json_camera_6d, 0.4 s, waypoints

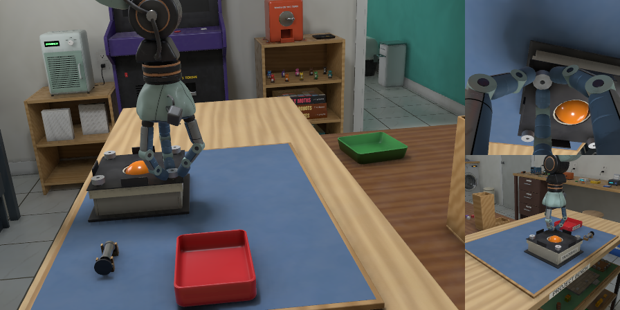R -102 22 824, 5 94 35, -97 -4 24, 19, tips 0 -17 146, 15 9 147, -15 9 147. Base. Camera 388, -6 -94 -35
{"arm": {"position": [-0.102, 0.022, 0.824], "rotation": [-0.237, 0.351, -0.906, -0.970, -0.038, 0.239], "gripper": 0.019, "thumb": [0.000, -0.017, 0.146], "index": [0.015, 0.009, 0.147], "middle": [-0.015, 0.009, 0.147]}, "base": [0.000, 0.000, 0.000]}

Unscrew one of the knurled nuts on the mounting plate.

{"arm": {"position": [-0.102, 0.023, 0.823], "rotation": [-0.838, 0.229, -0.495, -0.543, -0.266, 0.797], "gripper": 0.024, "thumb": [0.000, -0.020, 0.146], "index": [0.018, 0.010, 0.146], "middle": [-0.018, 0.010, 0.146]}, "base": [0.000, 0.000, 0.000]}
